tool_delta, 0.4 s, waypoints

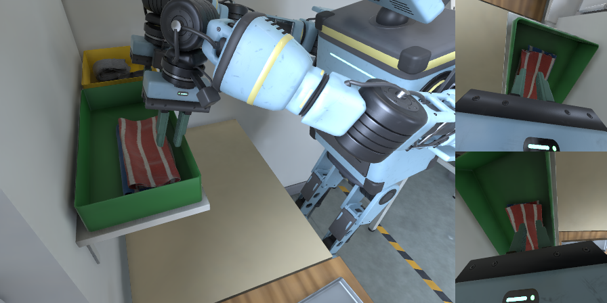R -174 322 591, -25 96 -11, 90 27 35, 20. L -106 321 412, -26 96 -11, -89 -28 -35, 22. Base. Camera 1553, 1 65 76, 100 -1 0

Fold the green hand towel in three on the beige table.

R509496468538500501500 L509505470463499500500 B500500500
